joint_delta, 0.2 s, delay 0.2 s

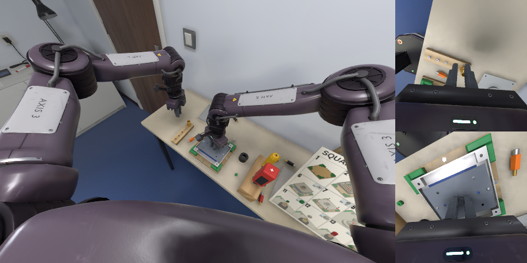R joints 99 8 -122 88 -59 10 -142, 468 -15 44, 0 0 -100, 73 68 0, 12. L joints 101 25 -116 69 -73 17 35, 593 191 121, 0 0 -100, 99 -17 0, 14. Torso joints 784. Base. Camera 130 13 635, 57 9 -81, 16 -99 0

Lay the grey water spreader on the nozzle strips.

R501501500502500500501515 B500500500
